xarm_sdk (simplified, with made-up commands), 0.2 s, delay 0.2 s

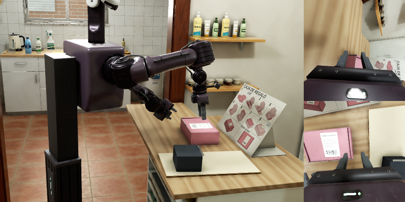R 555 -152 1041, 16 -7 -98, -42 -91 0, 40. L 557 101 973, 83 30 -47, 54 -20 82, 40. Base. Camera -543 -1336 1583, 53 80 -29, 84 -55 4
right.set_servo_cartesian([555.3, -152.0, 1041.3, -179.8, -10.1, -25.0])
right.set_gripper_position(309)
left.set_servo_cartesian([557.1, 100.8, 973.0, 120.1, -18.8, 99.1])
left.set_gripper_position(311)
base.move(0.0, 0.0, 0.0)

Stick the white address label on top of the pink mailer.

finish()
